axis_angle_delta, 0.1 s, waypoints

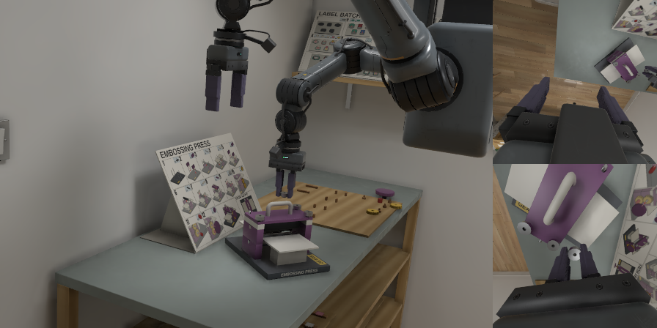R 434 -67 1015, -1 -1 -100, 98 18 -1, 22. L 432 315 1300, 0 0 -100, 0 -100 0, 94. Base. Camera -181 1391 1459, 44 -87 -23, -88 -47 8

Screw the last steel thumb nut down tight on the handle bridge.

right position: 1.9 5.7 0.4; rotation: 0.02 -0.02 1.00 20.0; gripper: 0.0
left position: 0.0 0.0 0.0; rotation: -0.98 -0.18 -0.05 0.1
base: -0.1 0.0 0.0
